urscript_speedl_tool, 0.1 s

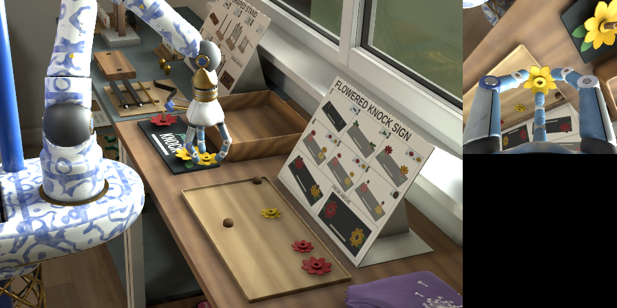R -49 831 1625, 1 100 -1, 72 0 69, 45, tips 0 -29 146, 27 14 146, -28 15 147. Base. Camera 930, 1 46 89, 100 -2 0

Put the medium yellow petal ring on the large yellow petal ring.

speedl(in_tool([0.216, 0.096, -0.017, -0.02, -0.01, 0.16]), a=5)
rq_move(200)
set_thumb([0.000, 0.000, 0.000])
set_index([0.000, 0.000, 0.000])
set_middle([0.000, 0.000, 0.000])
set_base([0.000, 0.000, 0.00])
